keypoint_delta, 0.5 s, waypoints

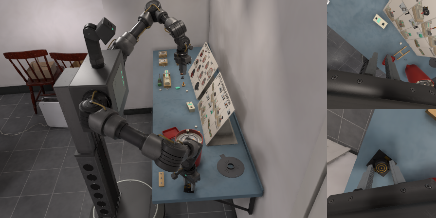R 45 1196 902, 0 100 0, -68 0 74, 39. L 57 877 1517, 0 100 0, 58 0 -81, 20. Base. Camera 1219, -5 61 79, 100 7 0

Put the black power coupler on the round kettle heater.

R500475500488500513512501487 B500500500
